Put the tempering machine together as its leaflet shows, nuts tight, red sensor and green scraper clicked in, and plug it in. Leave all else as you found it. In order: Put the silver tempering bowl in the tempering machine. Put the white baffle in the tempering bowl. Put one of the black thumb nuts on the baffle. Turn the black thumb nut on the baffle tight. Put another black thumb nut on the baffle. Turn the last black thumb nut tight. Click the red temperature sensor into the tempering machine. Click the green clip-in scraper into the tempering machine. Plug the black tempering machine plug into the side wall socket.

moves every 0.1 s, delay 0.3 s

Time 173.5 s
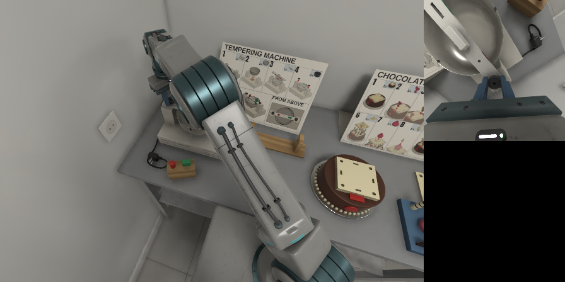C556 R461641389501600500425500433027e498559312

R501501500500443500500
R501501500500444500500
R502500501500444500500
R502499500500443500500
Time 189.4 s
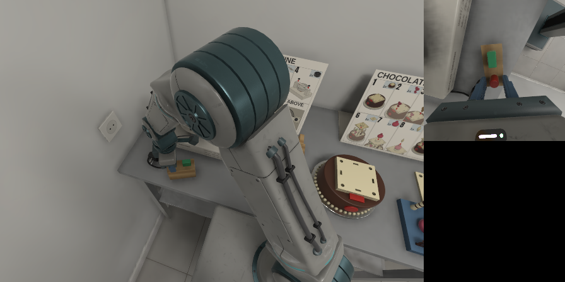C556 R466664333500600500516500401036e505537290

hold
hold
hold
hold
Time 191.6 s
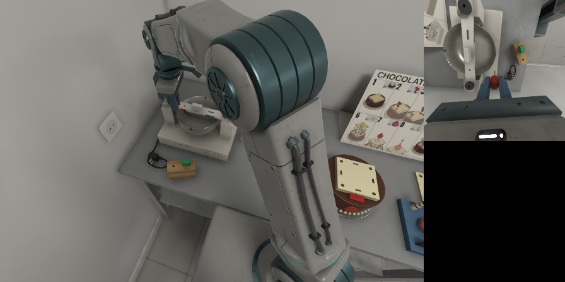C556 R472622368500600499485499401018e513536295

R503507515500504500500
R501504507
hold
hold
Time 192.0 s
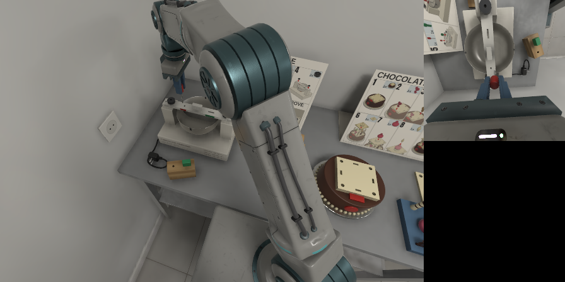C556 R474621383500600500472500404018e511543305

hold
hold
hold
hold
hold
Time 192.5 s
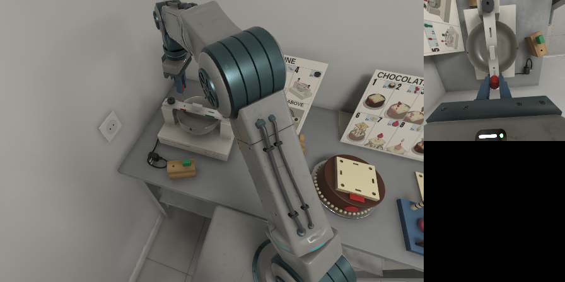C556 R474622385500600500471500404018e510545307

hold
R501507500
R502514501
R501514501
R500510500
R500508500
R501508500
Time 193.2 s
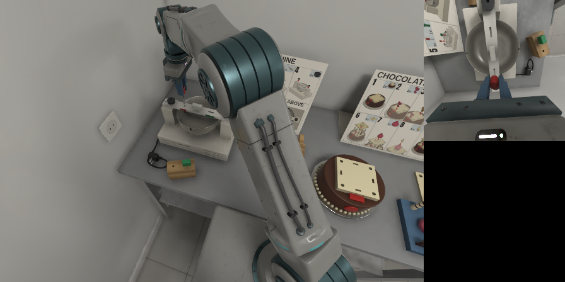C556 R475625386500600500471500404018e510545307

R501513500
R500517500
R500521499
R500522500
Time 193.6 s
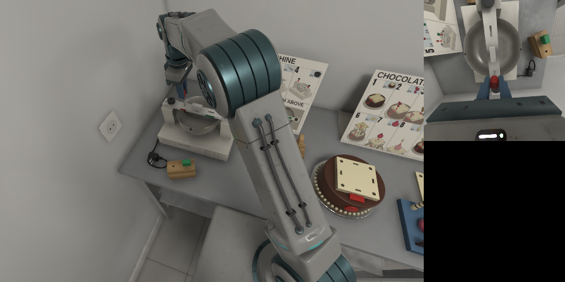C556 R475629386500600500471500404018e510546308

R500520499
R500515500
R500512500
R501510500
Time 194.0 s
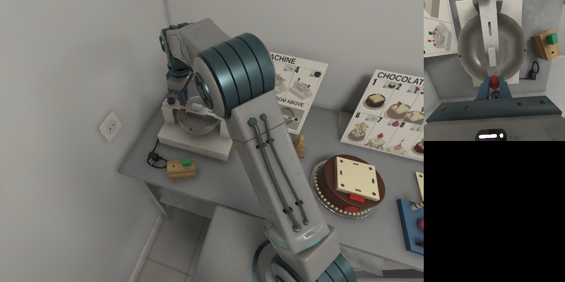C556 R475638385500600500471500404018e508548310

R501512500
R501515500
hold
hold
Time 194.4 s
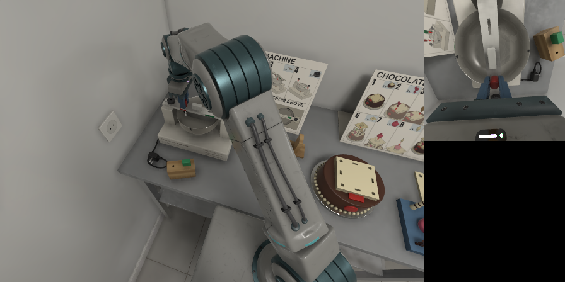C556 R474641386499600500471500404018e507550311

R501510500
R501505500
R501501500
R501498500
R501497500
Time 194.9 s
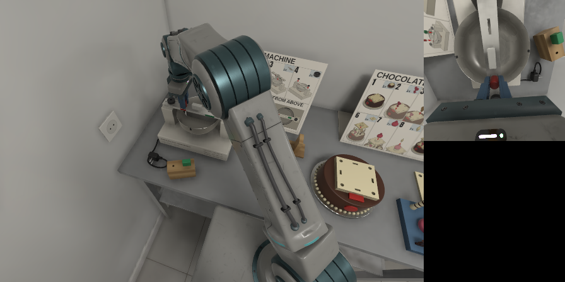C556 R474641386500600500471500404018e507550311

hold
hold
R501497500500500500514
hold
hold
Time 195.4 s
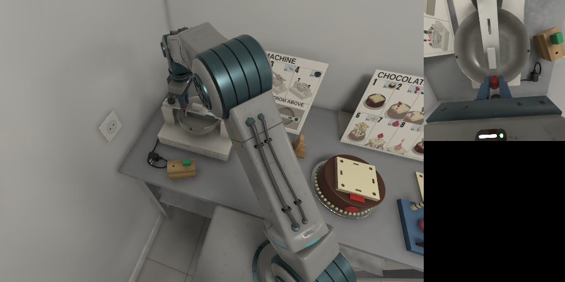C556 R475641385500600500471500404018e508549310

hold
R500495499
R500484499
R500471499500499500507
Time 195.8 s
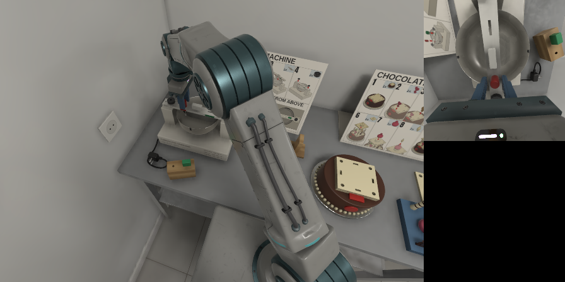C556 R475640386500600500471500404032e508549310

R500463498500498500500
R501471488500495500503
R502491470500491500500
R503508457500489500500
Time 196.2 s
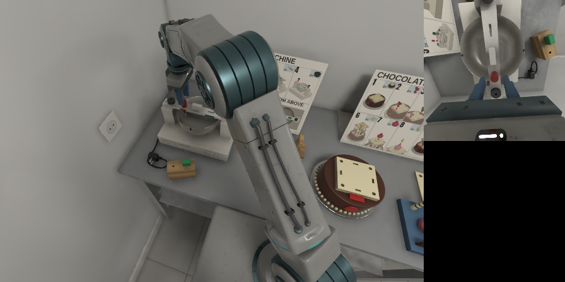C556 R475632385500600500472500404039e509547309

R503516453500489500500
R504518453500489499500
R504519453500489499500
R503519454500490500500
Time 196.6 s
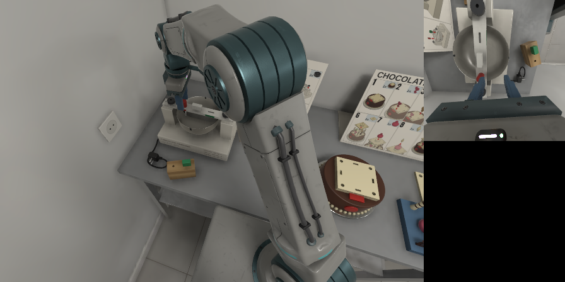C556 R476629372500600500485500401042e513539300

R503520456499490500500
R503521461499491500500
R502522467500492500500
R502522473500493500500
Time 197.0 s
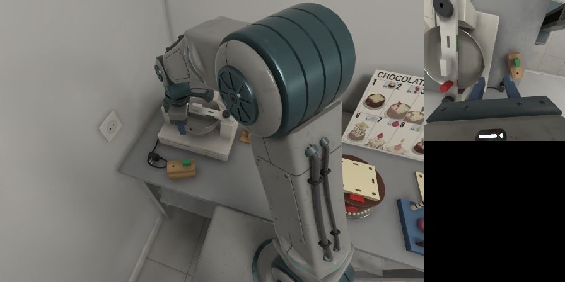C556 R477637352500600501500501400042e516532290

R502522479499494500500
R501519484499496500500
R500514488500497500500
R500508492
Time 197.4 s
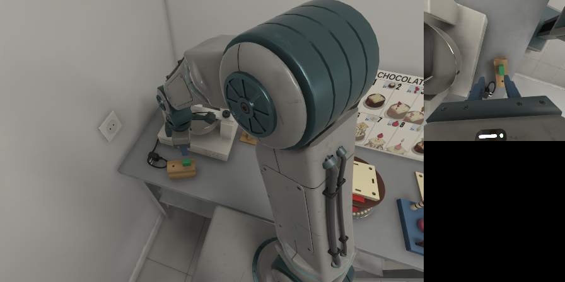C556 R479647339500600500512500401042e518529285

R501503497
hold
hold
hold
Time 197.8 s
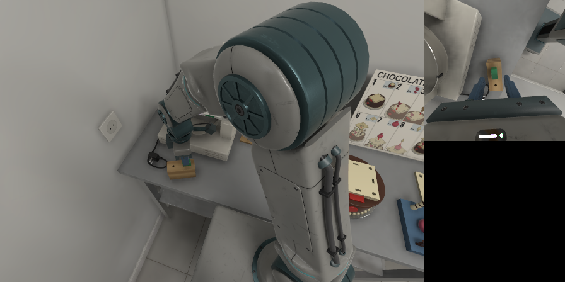C556 R479652334500600500516500401042e516530285

hold
R500510500500501500500
R500521500500502500494
R500524500
R500521500500500500496
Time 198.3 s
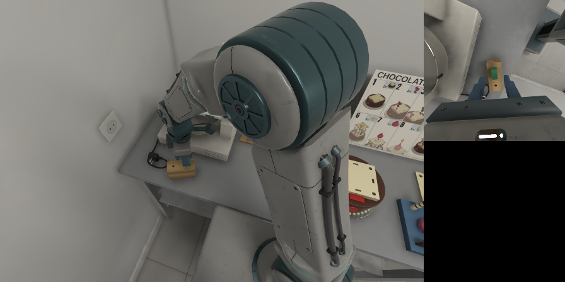C556 R479652335500600500516500401042e516530285

R500516500
R500513500
R500507500
hold
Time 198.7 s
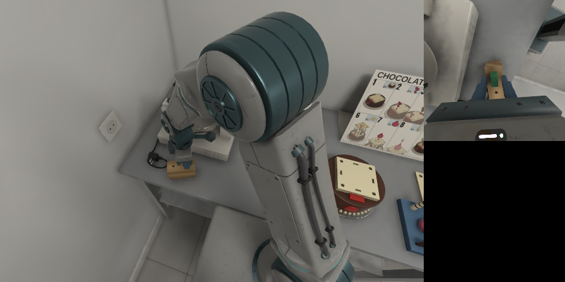C556 R479662334500600500515500401032e512534290

hold
R500500500500500500468
hold
hold
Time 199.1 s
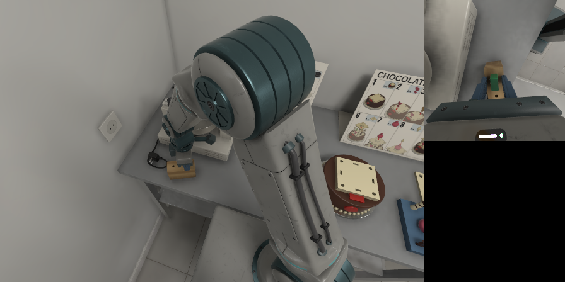C556 R479664334500600500515500401032e510535291

hold
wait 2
R500488500
R500475500
R501467499
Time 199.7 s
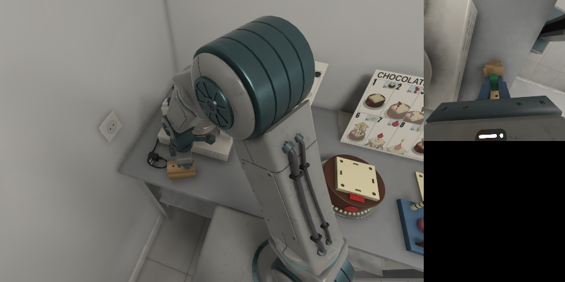C556 R479664334500600500515500401015e510535291

R502465500500501500500
R502461503500502500500
R504457507500504500500
R508456515500507500500
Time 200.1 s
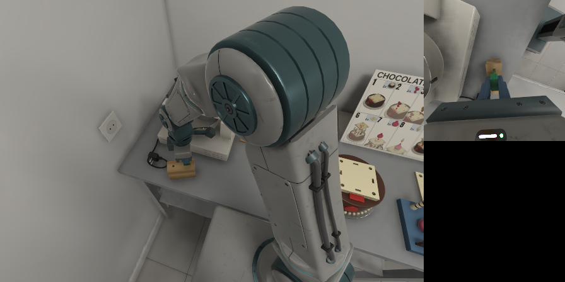C556 R479654334500600500514500401015e514531287

R513458524499509500500
R517466533499510500500
R520475540500511500500
R522480543500512499500
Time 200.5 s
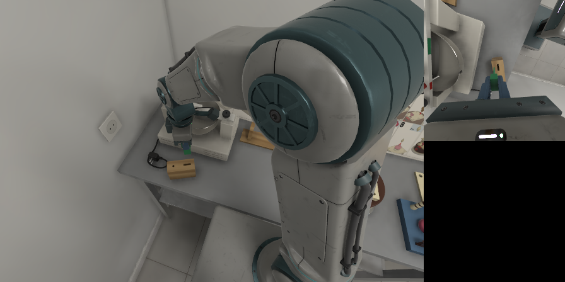C556 R481636339500600501506501400015e522526280

R522481544500511499500
R522481544500511500500
R522483542501511500500
R519492536501510500500
